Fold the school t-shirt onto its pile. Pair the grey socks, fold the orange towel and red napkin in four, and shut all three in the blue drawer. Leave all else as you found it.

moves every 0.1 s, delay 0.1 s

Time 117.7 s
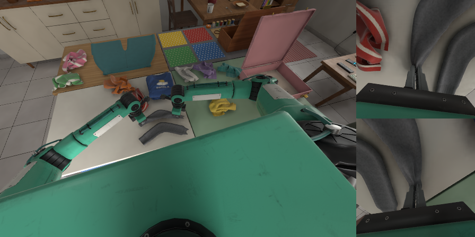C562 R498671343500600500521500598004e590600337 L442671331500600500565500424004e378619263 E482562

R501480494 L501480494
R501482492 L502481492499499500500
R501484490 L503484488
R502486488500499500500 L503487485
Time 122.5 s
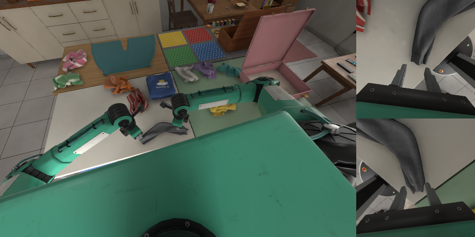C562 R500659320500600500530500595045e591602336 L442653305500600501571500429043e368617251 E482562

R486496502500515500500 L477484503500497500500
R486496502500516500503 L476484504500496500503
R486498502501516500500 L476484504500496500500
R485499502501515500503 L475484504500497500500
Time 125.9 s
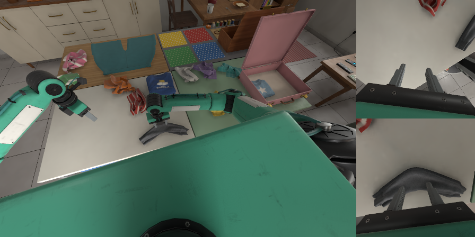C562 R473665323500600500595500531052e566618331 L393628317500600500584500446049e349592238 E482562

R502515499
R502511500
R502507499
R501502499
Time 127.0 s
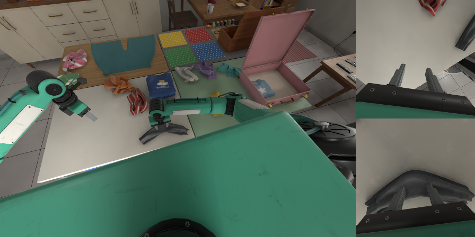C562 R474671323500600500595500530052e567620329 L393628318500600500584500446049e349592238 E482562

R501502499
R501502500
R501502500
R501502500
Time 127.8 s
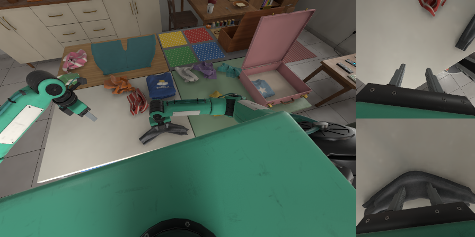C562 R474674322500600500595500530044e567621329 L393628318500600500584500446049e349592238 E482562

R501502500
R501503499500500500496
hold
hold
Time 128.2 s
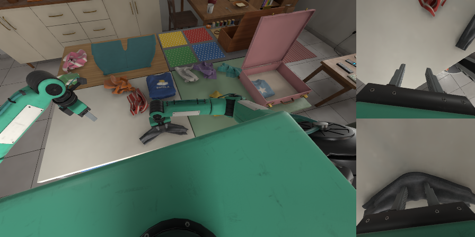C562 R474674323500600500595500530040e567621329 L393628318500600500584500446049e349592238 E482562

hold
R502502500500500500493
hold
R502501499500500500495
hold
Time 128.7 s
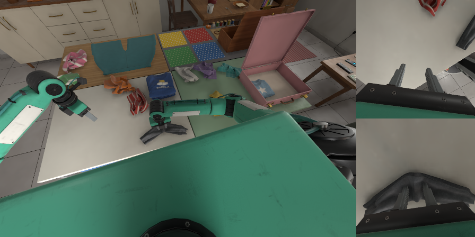C562 R474674323500600500595500530029e567621329 L393628318500600500584500446049e349592238 E482562

R502502499500500500494
hold
R501502499500500500494
hold
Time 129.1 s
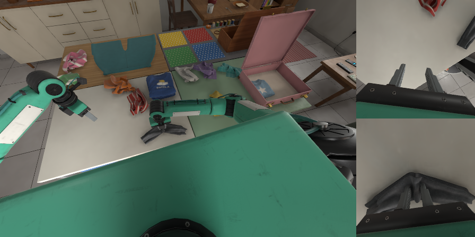C562 R474674323500600500595500530018e567621329 L393628318500600500584500446049e349592238 E482562

R502502500500500500494
hold
R502502499500500500494
R502502499500500500494
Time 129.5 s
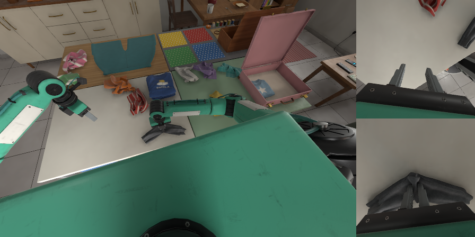C562 R474674323499600500595500530013e567621329 L393628318500600500584500446049e349592238 E482562

hold
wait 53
R501497500
R502494499
R501490499
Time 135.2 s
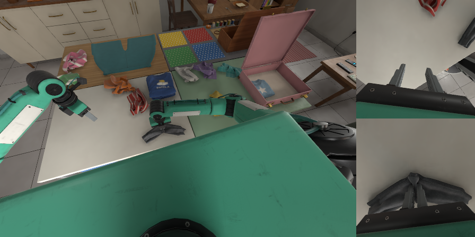C562 R474673323500600500595500530007e567621329 L393628318500600500584500446049e349592238 E482562

R501485500500501499500
R500479500
R500476499
R500476500
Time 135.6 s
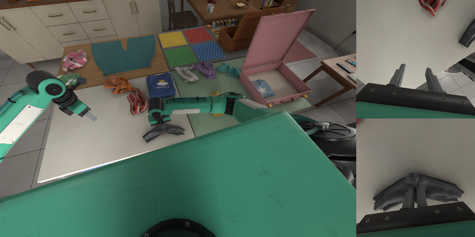C562 R474666323500600500596499530007e566619331 L393628318500600500584500446049e349592238 E482562

R499475501
R498476500499500501500
R498476500499500503500
R498475500499500504500
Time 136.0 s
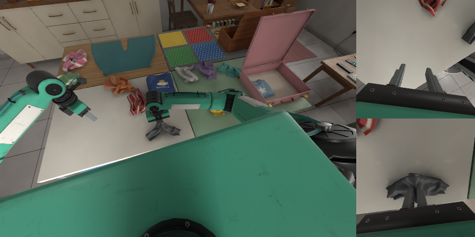C562 R473656323499600499596501530007e565616333 L393628317500600500584500446049e349592238 E482562

R497475500499500504500e500491507
R496476500498500505500
R495476501498500507500
R495476501498500508500
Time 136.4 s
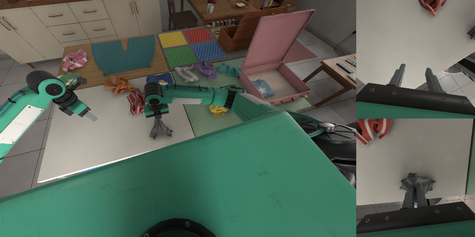C562 R471645323492600497595509530007e565613335 L393628317500600500584500446049e349592238 E482562

R495476501497500508500
R495479500497500508500
R496483500498500507500
R497487500499500505500
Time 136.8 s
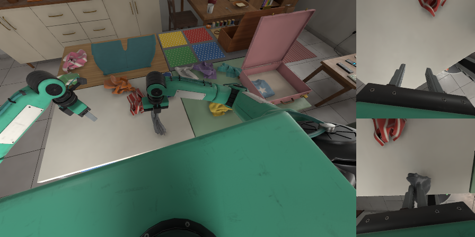C562 R468636324481598494594520529007e566612336 L393628317500600500584500446049e349592238 E482562

R498491499499500503500
R499495499499500502500
hold
hold
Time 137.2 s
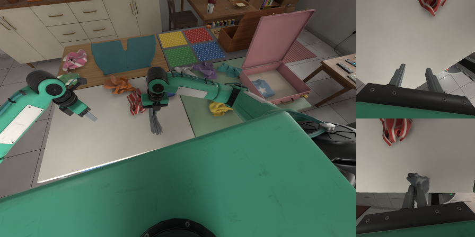C562 R467632324476597492592525529007e567612336 L393628317500600500584500446049e349592238 E482562

hold
hold
hold
hold
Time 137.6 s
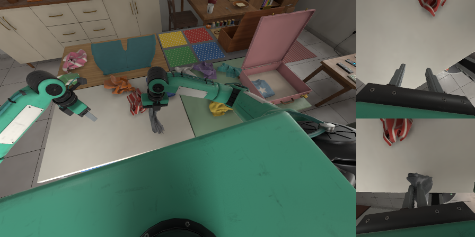C562 R467632324476597492592525529007e567612336 L393628317500600500584500446049e349592238 E482562

hold
hold
hold
hold
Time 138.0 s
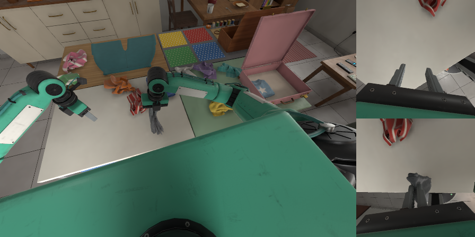C562 R467633324476597492592525529007e567612336 L393628317500600500584500446049e349592238 E482562

hold
hold
hold
hold
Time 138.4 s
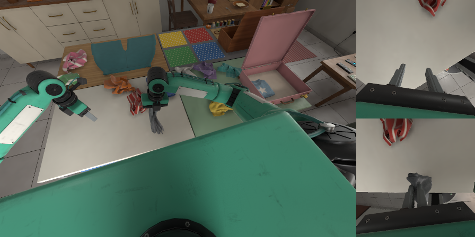C562 R467633324476597492592525529007e567612336 L393628317500600500584500446049e349592238 E482562

hold
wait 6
R501502499500500502500
R500505499500500503500
R499509499499500504500
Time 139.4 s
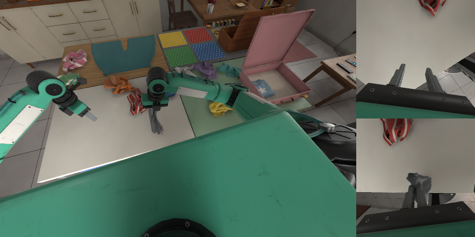C562 R467633324474596492592527529007e568613335 L393628317500600500584500446049e349592238 E482562

R500512499499500505500
R502514499498500507500
R506514500498499508500
R512512502498500507500
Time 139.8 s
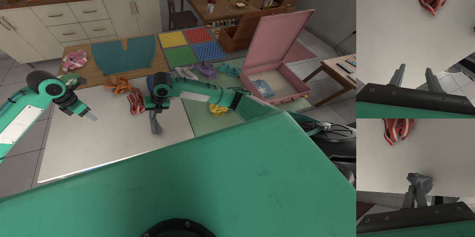C562 R467639324466594489589535528007e575617330 L393628317500600500584500446049e349592238 E482562

R516508504499500505500
R518507505499500504500
R518508505499500504500
R518509505499500504500
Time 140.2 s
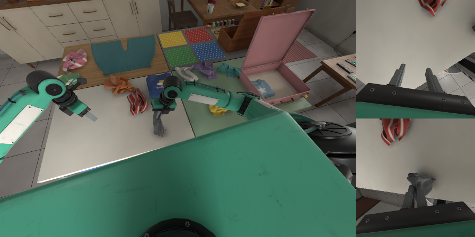C562 R473643326460591487586542527007e587618326 L393628318500600500584500446049e349592238 E482562

R517510504499500505500
R516511504498500505500
R516511504498500505500
R515512504499500504500
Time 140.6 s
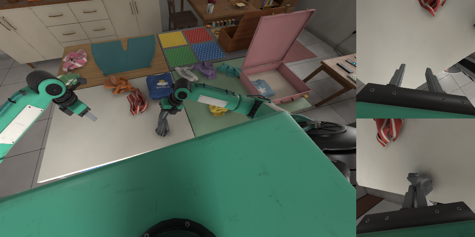C562 R480648328453587485583549526007e597618321 L393628318500600500584500446049e348592238 E482562

R515512504499500504500
R515512504499500505500
R514513503499500505500
R514513503499500504500
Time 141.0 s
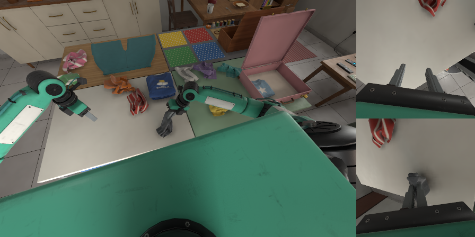C562 R487654330447584484580555526007e606617315 L393628318500600500584500446049e349592238 E482562

R514512504499500504500
R514513504499500504500
R514513504498500504500
R514514503498500504500
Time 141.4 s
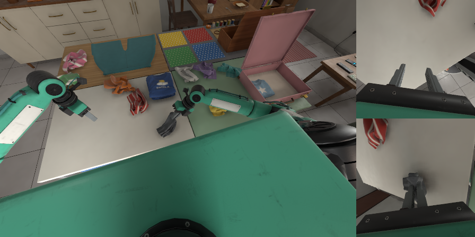C562 R492660332443580482576560524007e613616310 L393628318500600500584500446049e348592238 E482562

R514514503499500504500
R513514503499500504500
R513513503499500504500
R511512503499500504500
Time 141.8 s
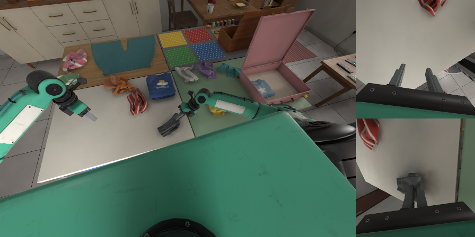C562 R498667334438576480572565523007e617616306 L393628318500600500584500446049e348592238 E482562

R509510502
R507507501500500502500e504498499
R505505500
R503502500
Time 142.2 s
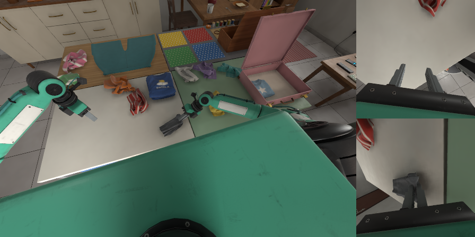C562 R502671335435573480570568523007e620615305 L393628318500600500584500446049e348592238 E482562

hold
hold
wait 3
R499499499
hold
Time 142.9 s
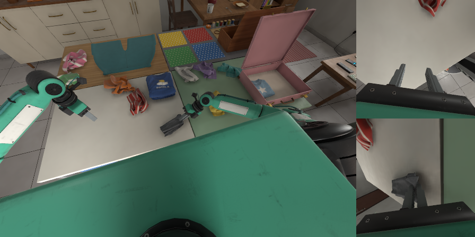C562 R502671335435573480570568523007e620615305 L393628318500600500584500446049e348592238 E482562

hold
R500500499
hold
R500499499500500500513
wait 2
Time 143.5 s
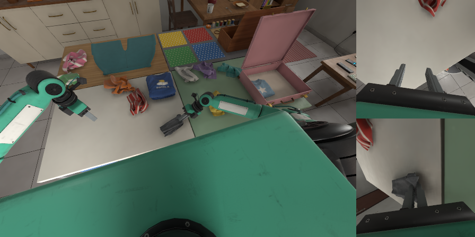C562 R502671335435573480570568523013e619615305 L393628318500600500584500446049e348592238 E482562

hold
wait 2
R504496500 L501499501
R508492502500500500507 L502498503501501500500
R513488503 L503498506502503500500
